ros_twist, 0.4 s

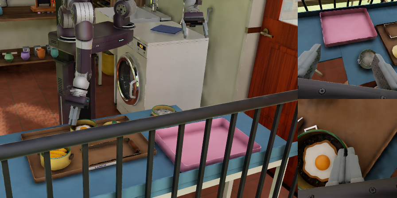R 325 -401 65, 16 -43 -89, -93 -36 1, 4. L 531 206 407, 57 -51 -64, -70 -71 -6, 94. Base. Camera 1448 -1245 851, -57 70 -43, 76 65 6

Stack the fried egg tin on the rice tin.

right_twist: {linear: {x: 0.020, y: 0.012, z: 0.048}, angular: {x: 0.00, y: 0.01, z: 0.08}}
right_gripper: {position: 0.000}
left_twist: {linear: {x: 0.001, y: -0.001, z: 0.000}, angular: {x: 0.00, y: 0.00, z: 0.00}}
left_gripper: {position: 0.094}
cmd_vel: {linear: {x: 0.000, y: 0.000}, angular: {z: 0.000}}
